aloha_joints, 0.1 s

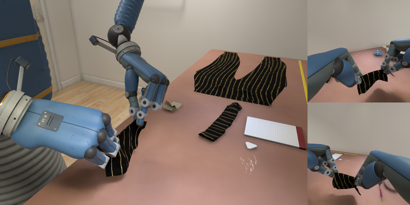R joints 36 43 128 119 -148 -51 70, 640 -49 155, 9 56 -82, 98 8 16, 0, tips 25 60 199, 31 82 200, 11 72 101, -18 69 90. L joints 109 41 40 123 6 40 -36, 639 103 155, 13 -47 -87, -99 0 -15, 0, tips 19 -60 198, 33 -77 198, 11 -72 101, -18 -69 90. Torso joints 298. Camera 952 -403 521, -42 78 -46, 88 47 0
[1.895, 0.709, 0.706, 2.152, 0.103, 0.701, -0.635, 0.00, 0.019, -0.060, 0.198, 0.033, -0.077, 0.198, 0.011, -0.072, 0.101, -0.018, -0.069, 0.090, 0.633, 0.754, 2.230, 2.085, -2.587, -0.898, 1.217, 0.00, 0.025, 0.060, 0.199, 0.031, 0.082, 0.200, 0.011, 0.072, 0.101, -0.018, 0.069, 0.090, 0.298]

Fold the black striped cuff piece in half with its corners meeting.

[1.986, 0.536, 0.655, 2.158, 0.292, 0.846, -0.701, 0.00, 0.028, -0.079, 0.193, 0.033, -0.068, 0.195, 0.011, -0.072, 0.101, -0.018, -0.069, 0.090, 0.734, 0.677, 2.157, 2.105, -2.691, -1.145, 1.195, 0.00, 0.028, 0.076, 0.195, 0.032, 0.072, 0.197, 0.011, 0.072, 0.102, -0.019, 0.068, 0.090, 0.298]
